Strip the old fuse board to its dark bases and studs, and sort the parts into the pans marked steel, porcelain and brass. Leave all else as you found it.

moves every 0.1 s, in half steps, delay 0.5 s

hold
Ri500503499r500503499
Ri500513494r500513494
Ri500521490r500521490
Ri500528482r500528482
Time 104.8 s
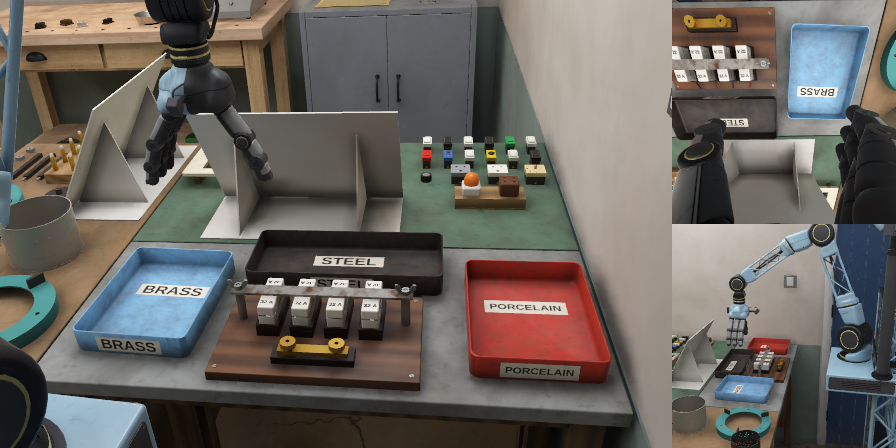C530 R442611496500600500402500521152t500408676i530590678m500590678r470590678e430482397

Ri500521485r500521485
Ri500512490r500512490
hold
Ri500508494r500508494
Ri500507494r500507494
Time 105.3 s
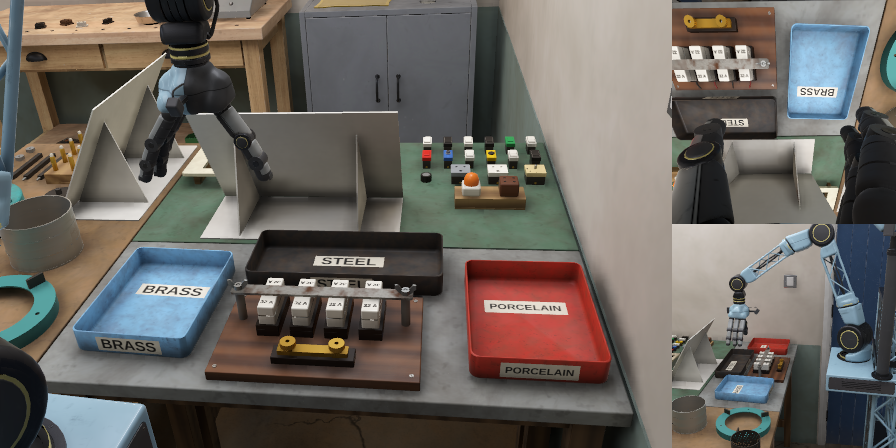C530 R442611496500600500402500521152t500408676i530611668m500590678r470611668e430482397

R500502496t500504500m500497500
R500508490t500507500m500493500
R500514484t500510500m500490500
R502518480500498500500t500511500m500489500
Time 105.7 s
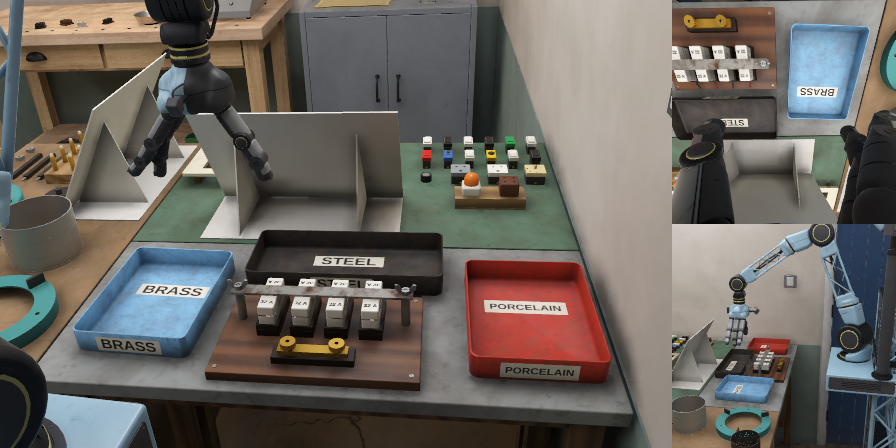C530 R442611496500600500402500521152t500407676i530619662m500590678r470619662e430482397

R501524474t500510499m500489499
R501530468500498500500t500508499m500489499
R501532462500498500500t500507499m500490499
R501534460500498500500t500506500m500490500
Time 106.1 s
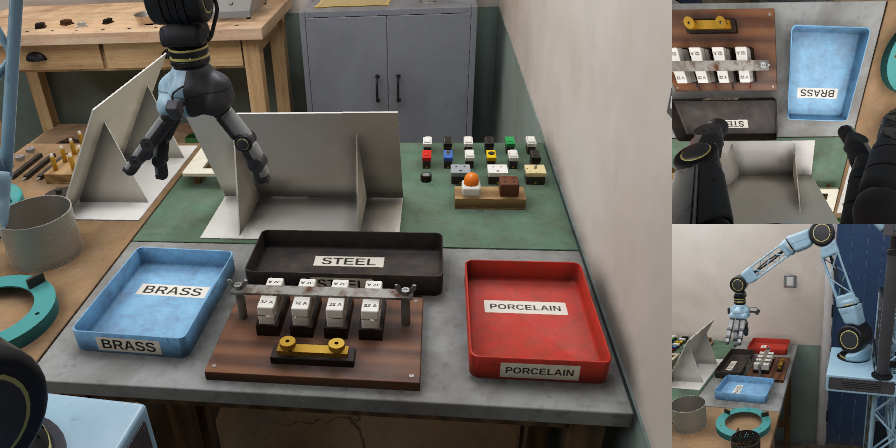C530 R441613494500600500402500521146t500414676i530625657m500583679r470625657e430482397

R501536458500498500500t500507500m500489500
R501536460500496500500t500507500m500488500
R501536460t500508500m500488500
R501536460500498500500t500509500m500488500
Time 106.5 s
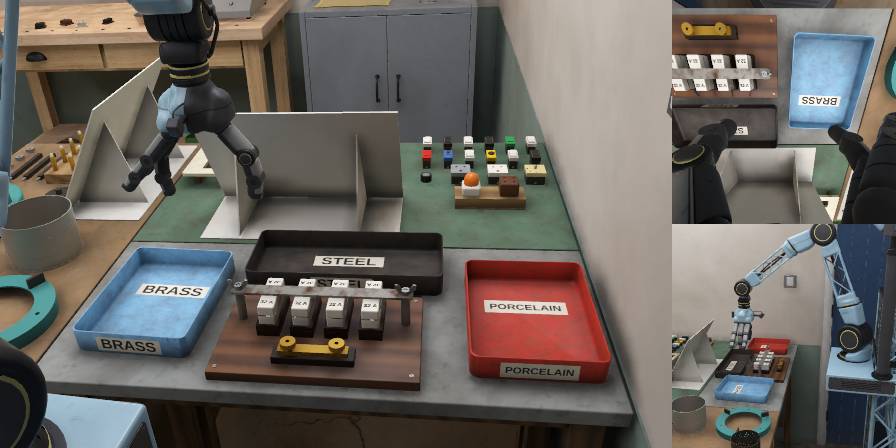C530 R442617489500600500402500520124t500424676i530625657m500571678r470625657e430482396

R501536458500498500500t500509500m500488500
R501536458t500509500m500488500
R501538460500498500500t500509500m500488500
R501542464500496500500t500509500m500488500
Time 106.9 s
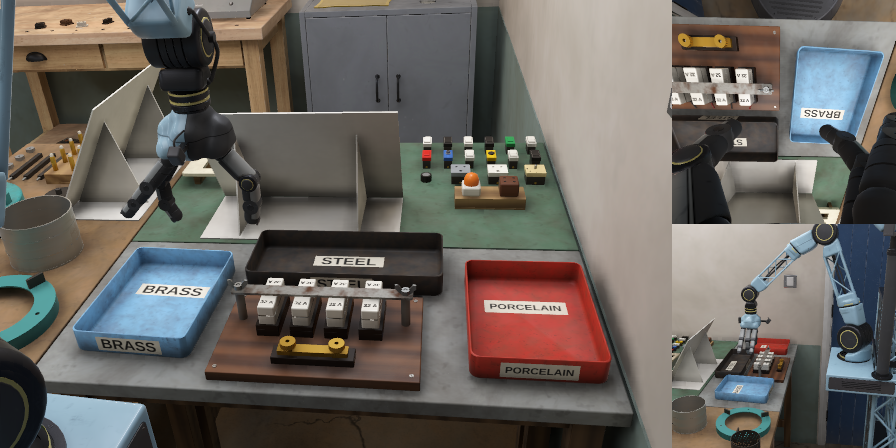C530 R442626480500600500402500517101t500432676i530625657m500556678r470625657e430481393

R501544472t500510500m500488500
R500544478t500509500m500488500
R500540488t500510500m500495500
R500536494t500511500m500496500
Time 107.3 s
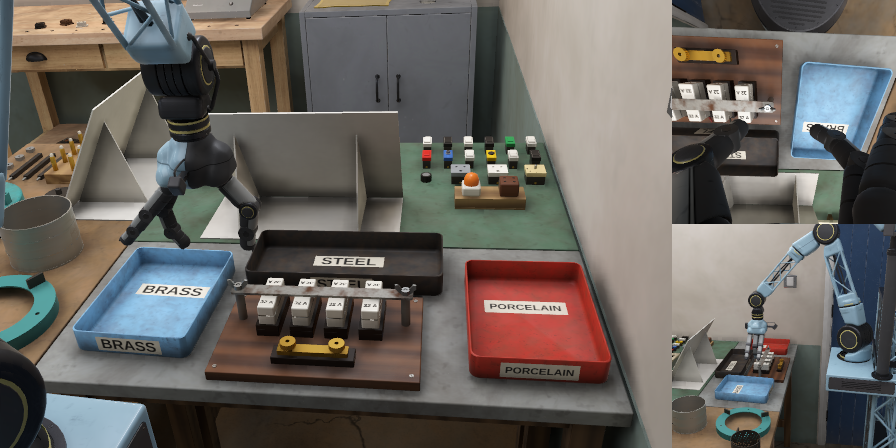C530 R442633472500600500401500516078t500441676i530625657m500543678r470625657e430481392

R500528498t500512500m500498500
R500520498t500512500
R500514498t500512500
R500512500t500504499i500499500m500492499r500499500
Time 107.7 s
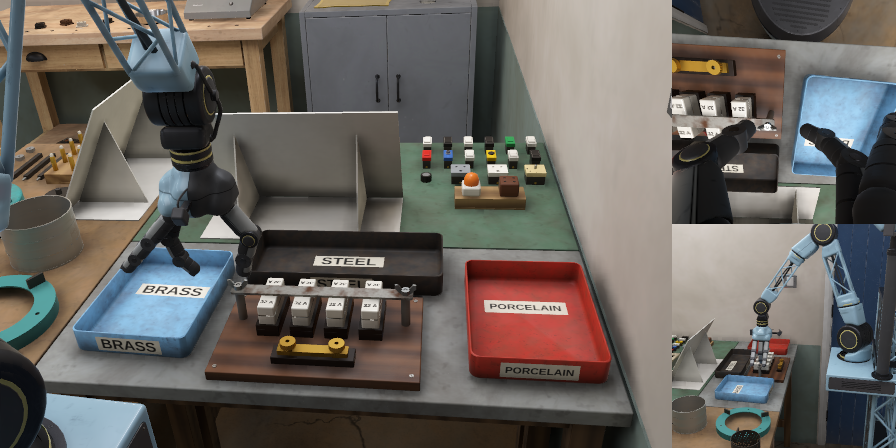C530 R442641467500600500401500515057t500450676i530625657m500531678r470625657e432482394

R500510500t500516495i500497503m500474491r500497503
R500508500t500502500i500500499m500501501r500500499
R500506500t500505500i500501500m500499500r500501500
Rt500498502i500501499m500515504r500501499
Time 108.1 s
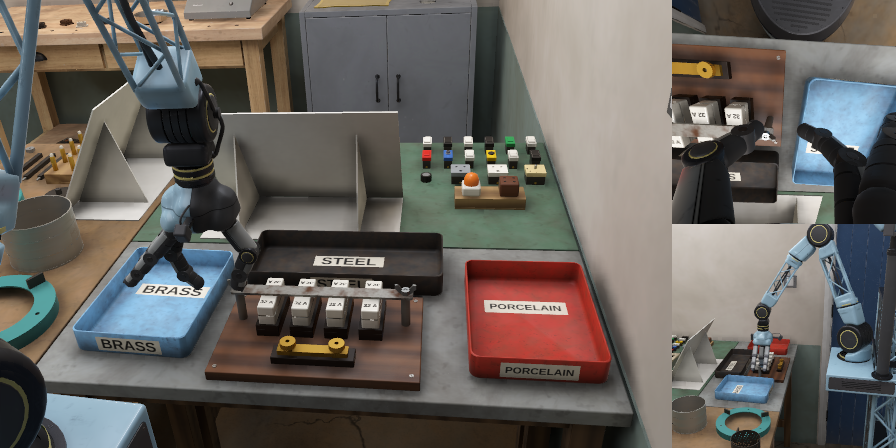C530 R442647466500600500401500515041t500464676i530625657m500528678r470625657e435484399

Ri500503497m500508502r500503497
Ri500502498r500502498
hold
R504500502m500501500
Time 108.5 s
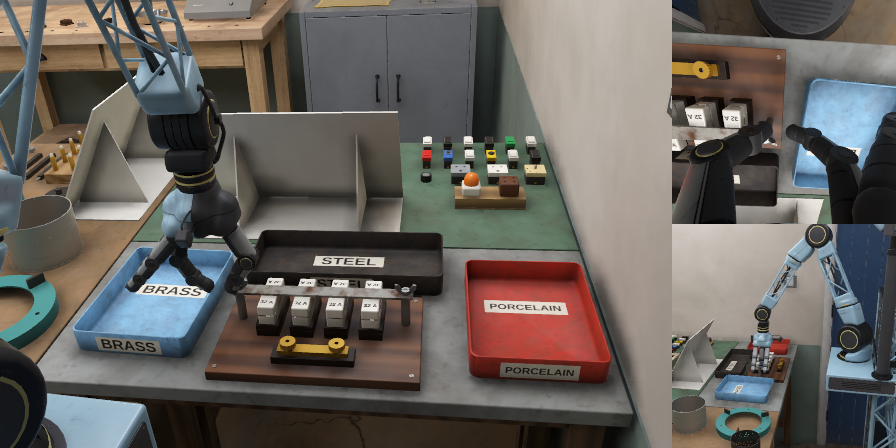C530 R442649467500600500401500515025t500471675i530622659m500519676r470622659e435485400

R522500510
R538502521
R535502539
R517500552
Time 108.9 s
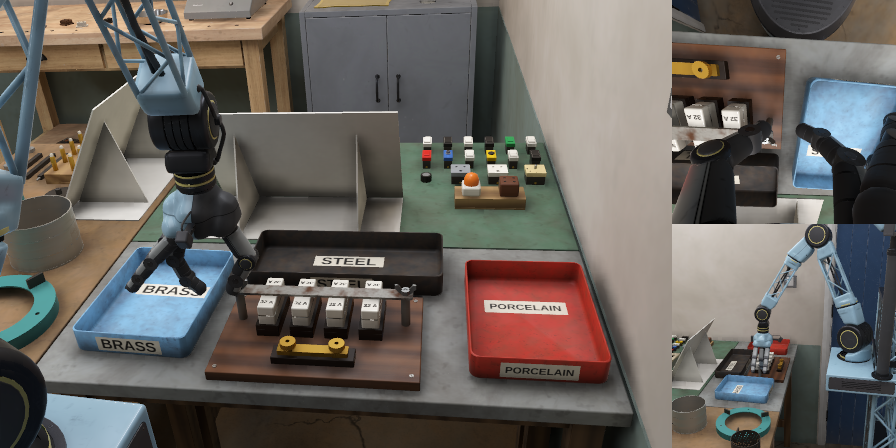C530 R442649467500600500401500515033t500470676i530625657m500527678r470625657e435485401

R487498554
R463500541
R446500513
R446500487
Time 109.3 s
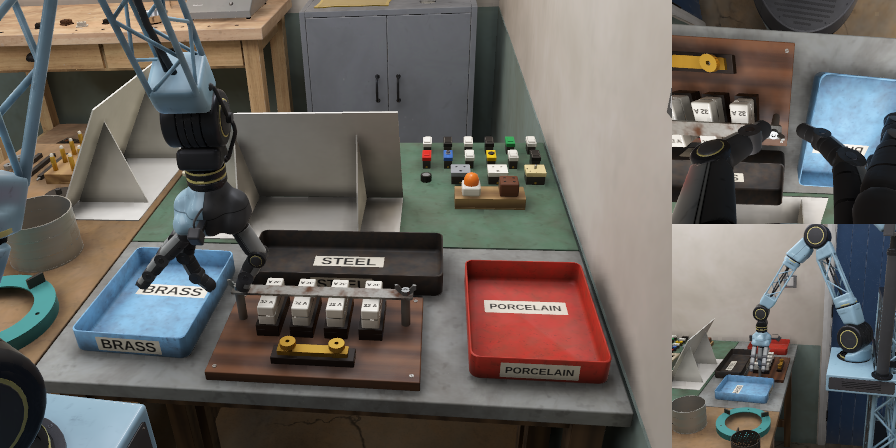C530 R447649469500600500401500515033t500470676i530625657m500527678r470625657e438486402

R461500463
R483500448t500503499
R513498446
R537500457
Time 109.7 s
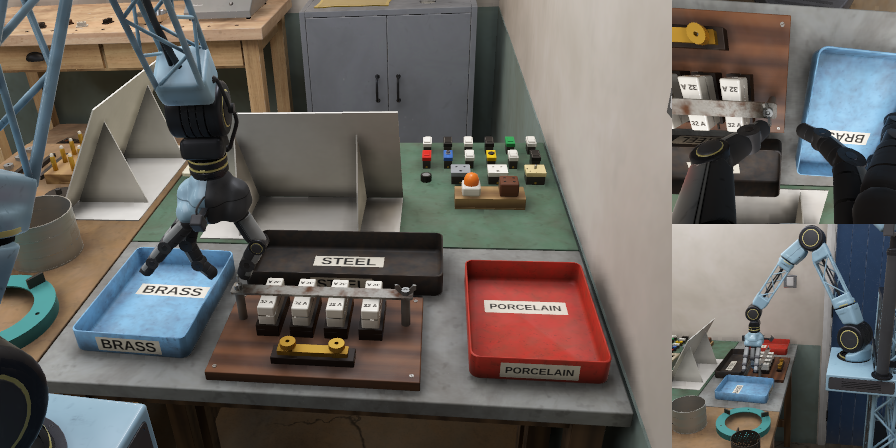C530 R444649478500600500401500515035t500468676i530625657m500527678r470625657e439488407

R554500483
R554502511t500498501
R539500537t500497501
R517500552t500496502
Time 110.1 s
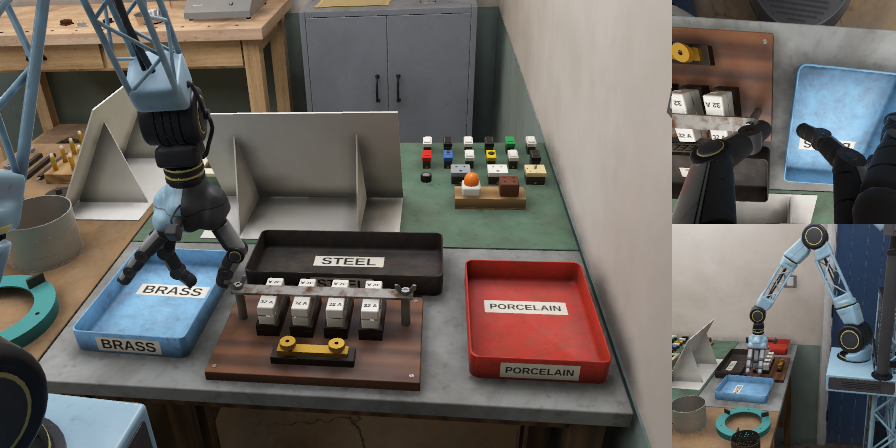C530 R438649470500600500401500514032t500472675i530625657m500527678r470625657e434485403

R487500554
R463500543t500498501
R448498517
R446498489
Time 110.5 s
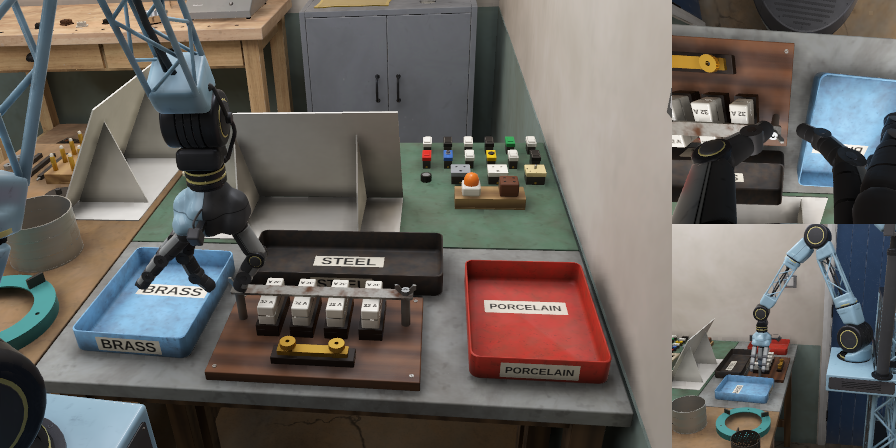C530 R447649469500600500401500515031t500473675i530625657m500527678r470625657e438486401

R459500463t500502499
R481500446t500503499
R511500446t500503499
R537500457t500502499
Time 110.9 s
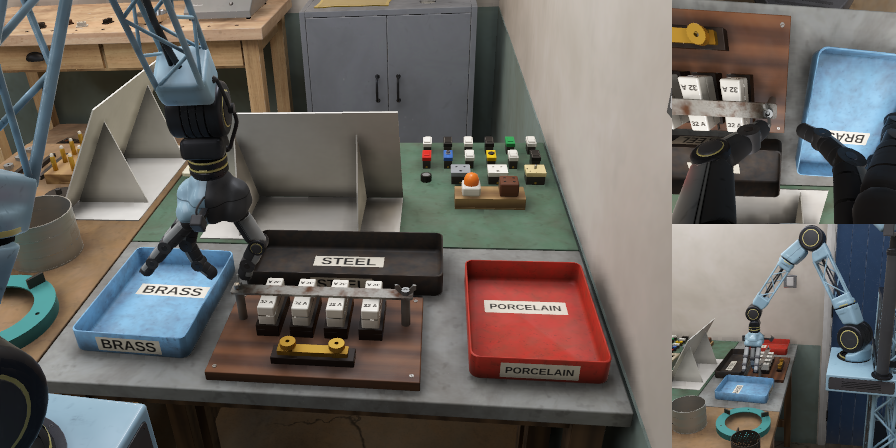C530 R443649478500600500401500515036t500467677i530625657m500527678r470625657e438488407

R554500483
R554500509t500498500
R539500535t500497501
R519500552t500496501
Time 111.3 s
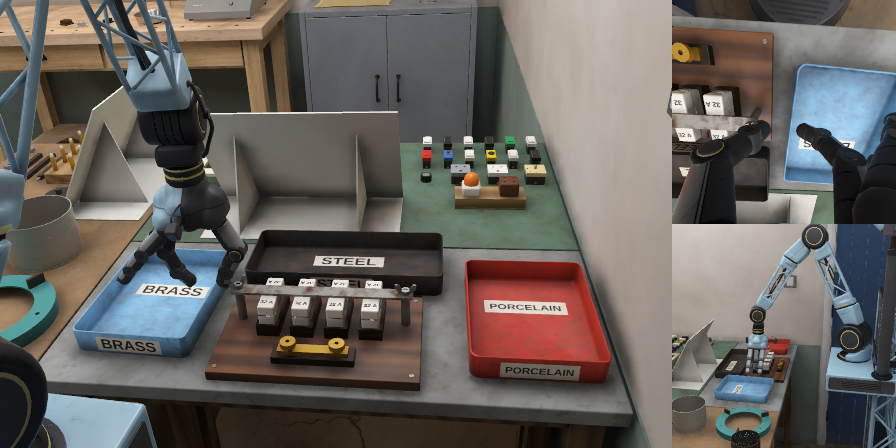C530 R438649470500600500401500514033t500471676i530625657m500527678r470625657e434485403

R489500554t500496501
R465500543
R446500517
R446500491
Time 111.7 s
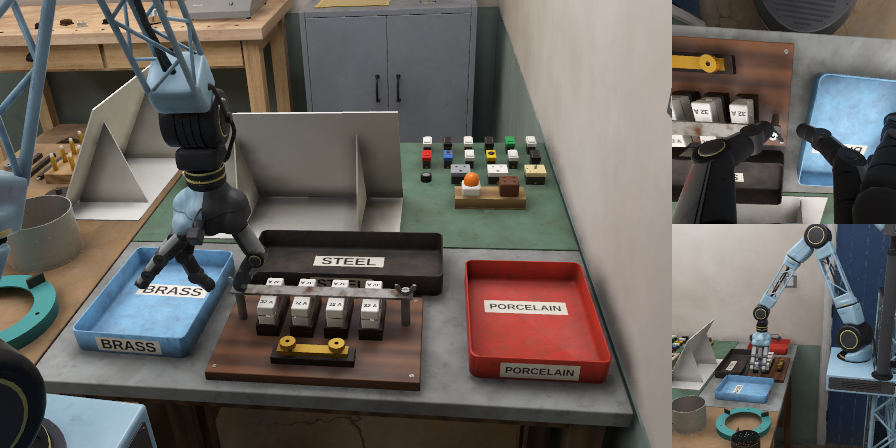C530 R448649470500600500401500515031t500473675i530625657m500527678r470625657e439486402

R459500465t500503500
R481498448
R511498446t500504500
R535500455t500502500
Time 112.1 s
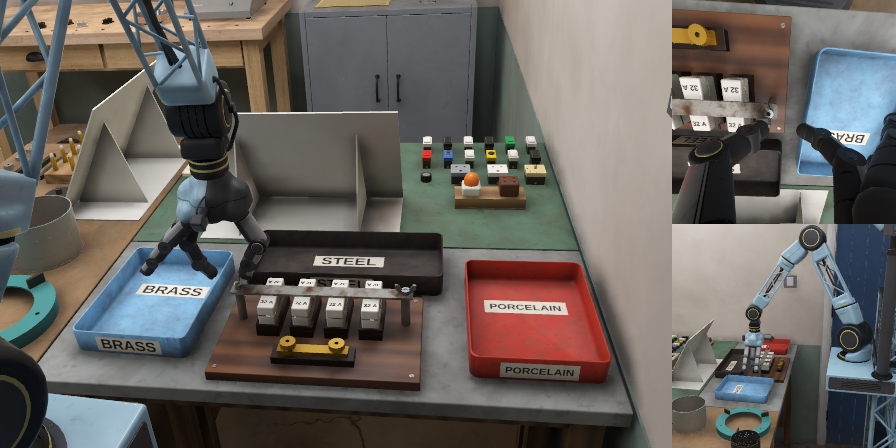C530 R443649478500600500401500515037t500467676i530625657m500527678r470625657e438488407

R552502481
R554502509
R541500535t500497500
R521500552
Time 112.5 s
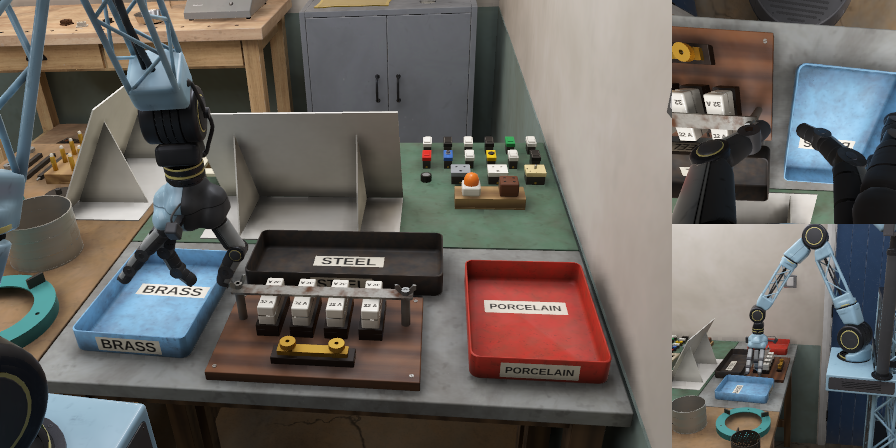C530 R438648470500600500401500514033t500471676i530625657m500527678r470625657e434485403

R489500554t500496501
R463500543
R446498517t500499500
R446498491
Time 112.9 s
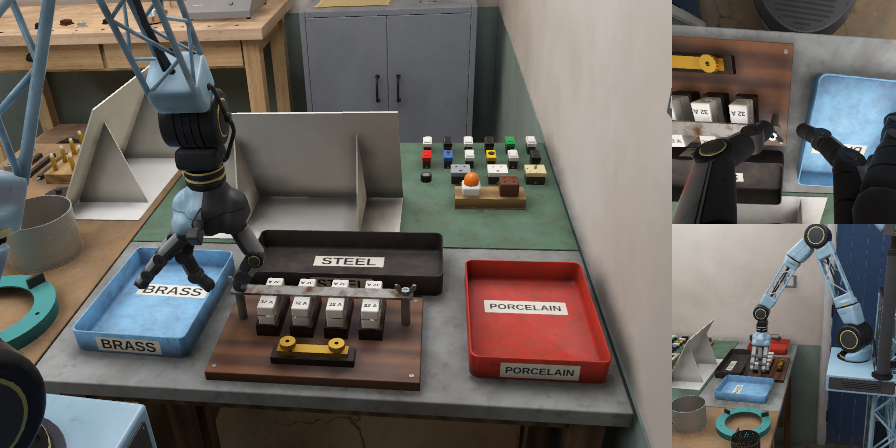C530 R448649470500600500401500515031t500473676i530625657m500527678r470625657e439486402

R459500465t500503499
R481500448
R511500446t500504499
R535500455
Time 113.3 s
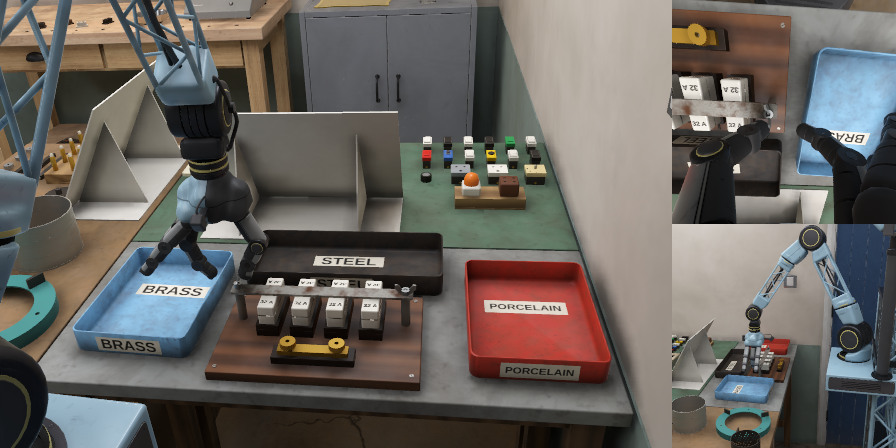C530 R443649478500600500401500515037t500467677i530625657m500527678r470625657e438488407

R554500481
R556500507
R541502533t500497501
R521502548
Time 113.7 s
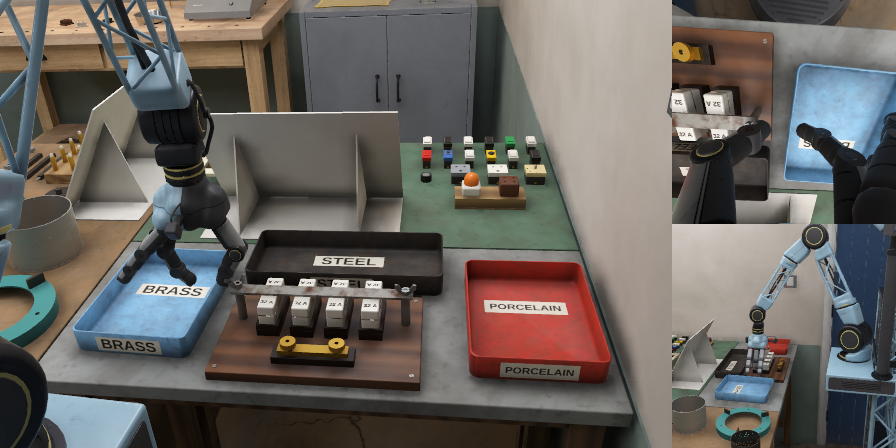C530 R438648470500600500401500514033t500471675i530625657m500527678r470625657e434485403

R499500544t500497501
R491498526
R492498510t500499500
hold
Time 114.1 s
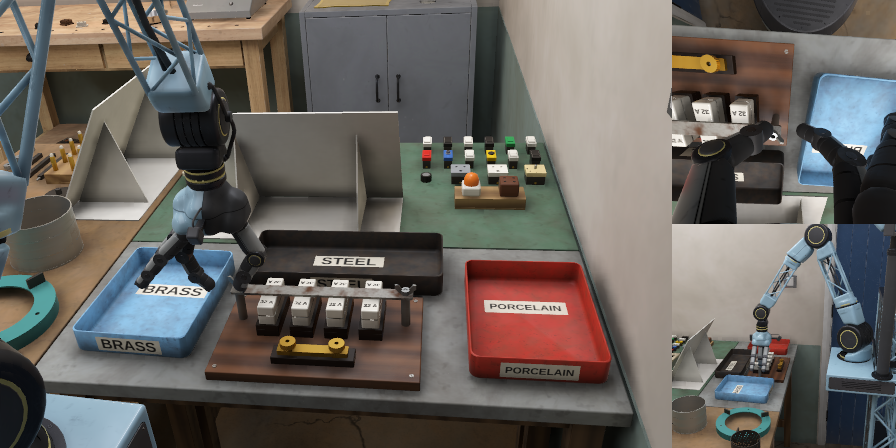C530 R448649470500600500401500515031t500473675i530625657m500527678r470625657e439486402

hold
hold
R504502498500502500500t500502500m500498500
R510504498t500505500m500495500
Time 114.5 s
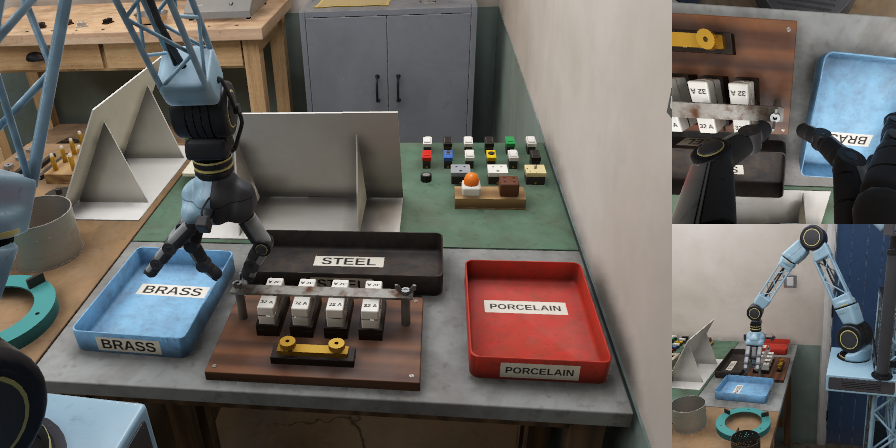C530 R447648476500600500401500515034t500470676i530625657m500527678r470625657e439488406

R514504496500504500500
R514502496500504500500t500505500m500495500
R512502494500504500500t500505500m500495500
R508502496t500505500m500495500
R504502498500502500500t500505500m500495500
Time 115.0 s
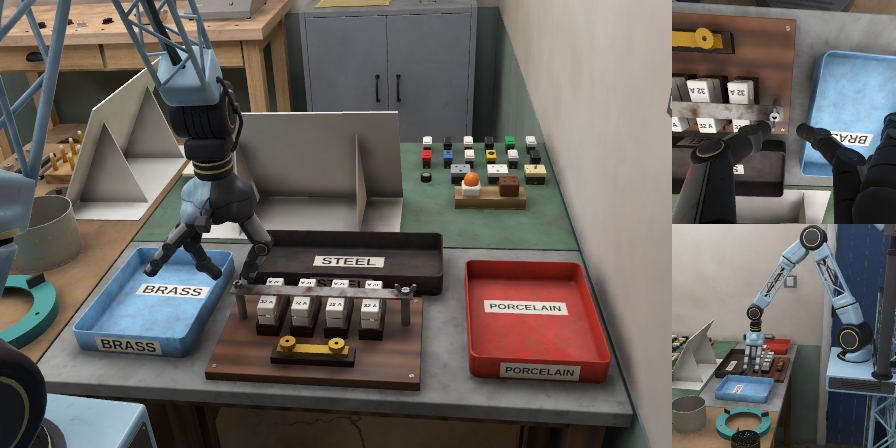C530 R448649476500600500401500516031t500471676i530625657m500526678r470625657e440488406

Rt500505500m500495500
Rt500505500m500495500
Rt500505500m500495500
Rt500505500m500495500
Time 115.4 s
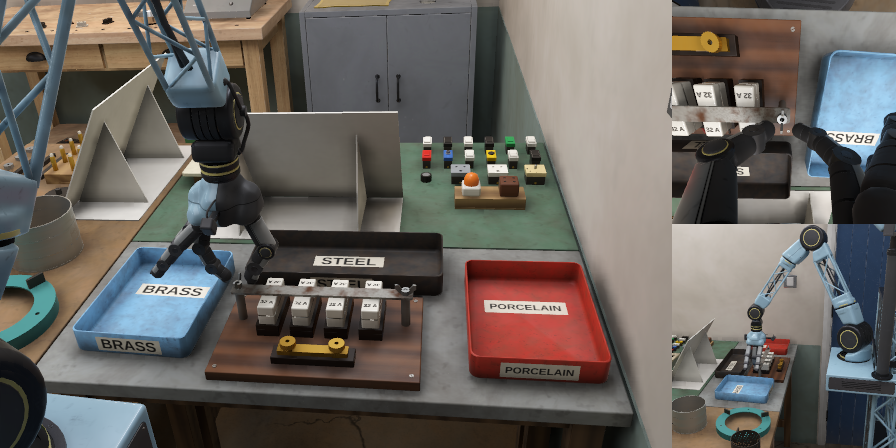C530 R451649475500600500402500518019t500477676i530625657m500520678r470625657e441488406

Rt500505500m500495500
Rt500505500m500495500
Rt500505500m500495500
R500496500t500502499i500499501m500495498r500499501
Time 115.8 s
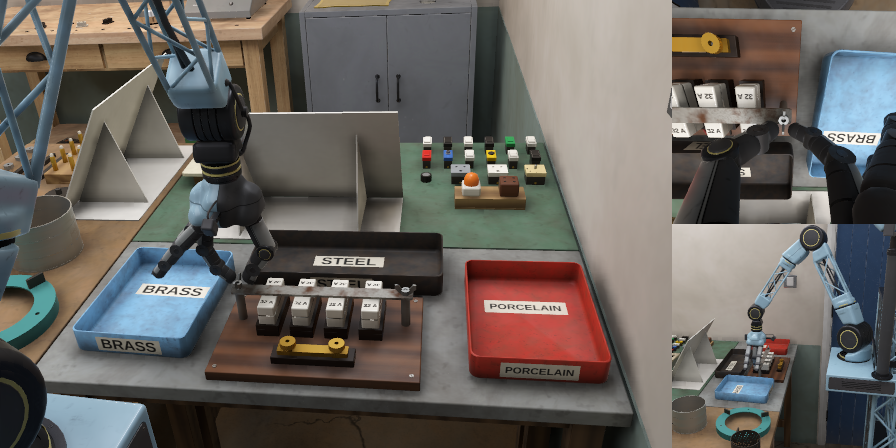C530 R451650475500600500402500519008t500482676i530625657m500514678r470625657e441488406

R500494500t500507497i500494505m500488494r500494505
R500492500t500512494i500493506m500480489r500493506
R500488500t500513493i500493506m500479489r500493506
R500482500t500514494i500492506m500479490r500492506
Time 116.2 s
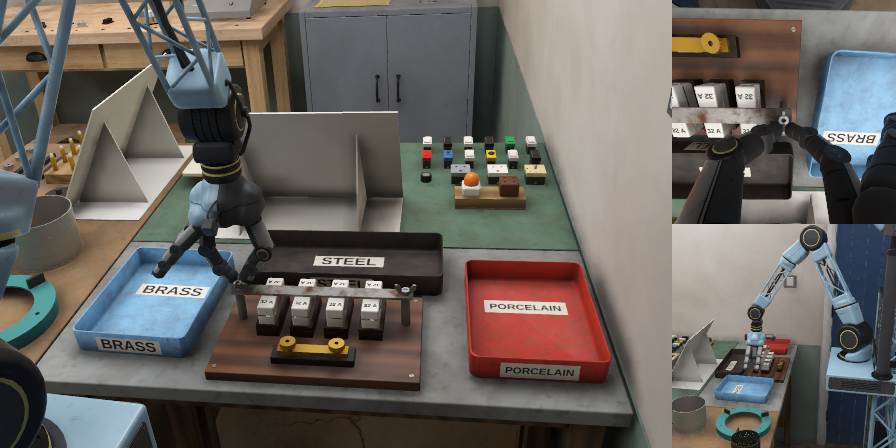C530 R451650475500600500402500519001t500487676i530625657m500510679r470625657e441488406

R504476502i500492506r500492506
R528474509i500492506r500492506
R558476519500502500500i500492505r500492505
R593486530500504500500i500492505m500479489r500492505
